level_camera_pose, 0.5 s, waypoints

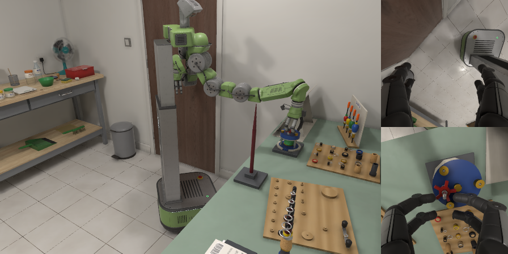R 556 685 1421, 0 100 0, 69 0 72, 29, tips 19 -22 130, 18 23 131, -18 23 131, -18 -22 131. L -126 696 2302, 0 100 0, 19 0 -98, 126, tips 18 74 147, 18 -74 147, -18 -74 147, -18 74 147. Base. Camera 820, -1 41 91, 100 3 0
R639671605500600500569500572029t500500500i500500500m500500500r500500500 L468674826500600500519500402126t500500500i500500500m500500500r500500500 B500500500

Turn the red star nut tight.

R641671610499600500483500599029
